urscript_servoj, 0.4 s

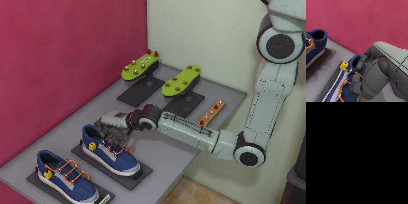R joints -22 -3 107 -16 -52 26, 596 184 918, 30 11 -95, 95 2 31, 6, tips 22 38 128, 24 74 130, 8 53 89, -14 48 80. Torso joints 739. Base. Camera -249 897 1928, 52 -60 -61, -76 -65 -1
servoj([-0.3903, -0.0463, 1.8750, -0.2769, -0.9031, 0.4524])
rq_move(242)
set_thumb([0.022, 0.038, 0.128])
set_index([0.024, 0.074, 0.130])
set_middle([0.008, 0.053, 0.089])
set_ring([-0.014, 0.048, 0.080])
set_torso([0.739])
set_base([0.000, 0.000, 0.0000])

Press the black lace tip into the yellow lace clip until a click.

servoj([-0.4916, 0.0142, 1.8578, -0.4173, -1.0337, 0.5286])
set_thumb([0.022, 0.039, 0.129])
set_index([0.024, 0.074, 0.131])
set_middle([0.008, 0.053, 0.090])
set_base([0.000, 0.000, 0.0001])
